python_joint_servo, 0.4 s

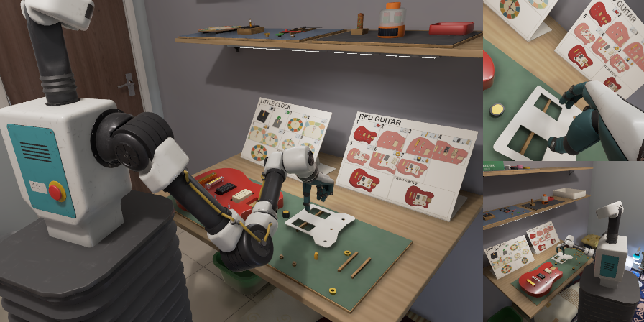R joints 10 33 104 19 -76 26, 491 -418 875, 1 1 -100, 95 -31 1, 60, tips 15 9 125, 24 84 126, 7 84 126, -10 40 66, -21 39 59. Torso joints 348. Base. Camera -523 -685 1504, 81 41 -41, 42 -90 -8
arm.servo_j([0.180, 0.576, 1.817, 0.333, -1.326, 0.446])
arm.gripper.move(0.060)
arm.move_thumb(0.015, 0.009, 0.125)
arm.move_index(0.024, 0.084, 0.126)
arm.move_middle(0.007, 0.084, 0.126)
arm.move_ring(-0.010, 0.040, 0.066)
arm.move_little(-0.021, 0.039, 0.059)
torso.move(0.348)
base.move(0.000, 0.000, 0.000)

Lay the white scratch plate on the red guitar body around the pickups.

arm.servo_j([0.157, 0.535, 1.738, 0.282, -1.242, 0.445])
arm.gripper.move(0.061)
arm.move_thumb(0.015, 0.008, 0.125)
arm.move_ring(-0.010, 0.040, 0.065)
arm.move_little(-0.022, 0.039, 0.059)
